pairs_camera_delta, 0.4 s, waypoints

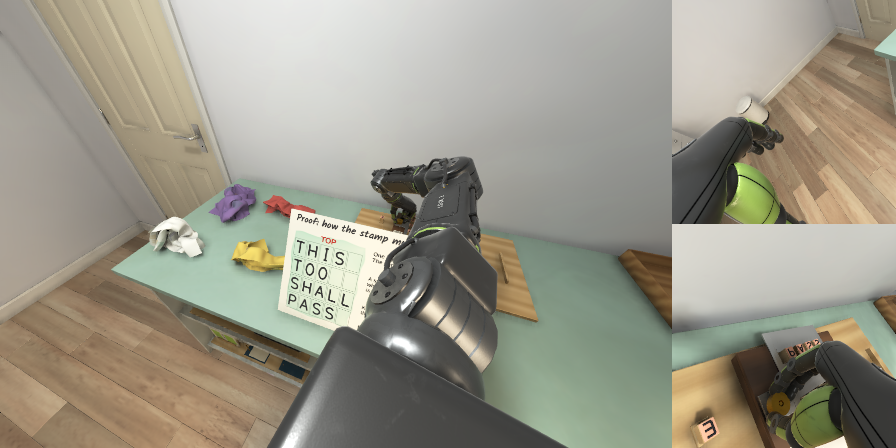R 252 -15 886, 0 76 65, 97 -15 18, 16, tips 15 31 124, 25 60 126, 6 64 123, -10 42 57, -22 42 51. L -570 228 103, 0 76 65, 87 32 -38, 96, tips 15 12 123, 21 -106 124, 4 -106 125, -13 -107 122, -28 -104 102. Base. Head -60 40. Camera 616, 0 -76 -65

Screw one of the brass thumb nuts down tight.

R: position x=+1 y=+2 z=-1 rotation rx=-0.6 ry=+5.7 rz=+4.9 grip=-15 thumb thumb_x=+4 thumb_y=+16 thumb_z=-5 index index_x=-3 index_y=-11 index_z=-4 middle middle_x=+0 middle_y=-2 middle_z=-1 ring ring_x=+0 ring_y=+2 ring_z=-1 little little_x=+1 little_y=-1 little_z=+0 | L: position x=+0 y=+0 z=+0 rotation rx=+0.1 ry=+0.0 rz=+0.0 | base forward=+0 left=+0 turn_left=+0.0 | head pan=+0.1 tilt=-0.1
